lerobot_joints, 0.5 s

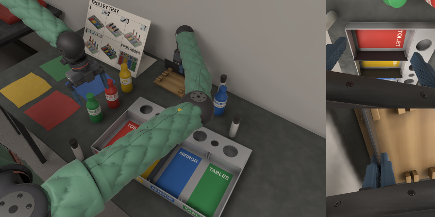R joints 84 12 -90 55 86 -85 -47, 1004 -9 50, 0 0 -100, -100 0 0, 4. L joints 121 43 -114 138 103 -61 -9, 506 65 222, 2 -21 -98, 99 -13 5, 110. Torso joints 614. Base. Camera 121 -577 922, 52 41 -75, 62 -79 0
{"right_j1.pos": 84.2, "right_j2.pos": 12.4, "right_j3.pos": -90.1, "right_j4.pos": 55.2, "right_j5.pos": 85.8, "right_j6.pos": -85.2, "right_j7.pos": -47.1, "right_grip.pos": 3, "left_j1.pos": 121.5, "left_j2.pos": 42.7, "left_j3.pos": -113.7, "left_j4.pos": 137.8, "left_j5.pos": 103.3, "left_j6.pos": -60.7, "left_j7.pos": -9.2, "left_grip.pos": 100, "t1.pos": 614.0, "forward.pos": 0.0, "left.pos": 0.0, "turn_left.pos": 0.0}

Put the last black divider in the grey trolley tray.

{"right_j1.pos": 84.8, "right_j2.pos": 12.6, "right_j3.pos": -89.7, "right_j4.pos": 55.9, "right_j5.pos": 85.9, "right_j6.pos": -86.0, "right_j7.pos": -46.8, "right_grip.pos": 0, "left_j1.pos": 121.5, "left_j2.pos": 42.7, "left_j3.pos": -113.7, "left_j4.pos": 137.8, "left_j5.pos": 103.3, "left_j6.pos": -60.7, "left_j7.pos": -9.2, "left_grip.pos": 100, "t1.pos": 614.0, "forward.pos": 0.0, "left.pos": 0.0, "turn_left.pos": 0.0}
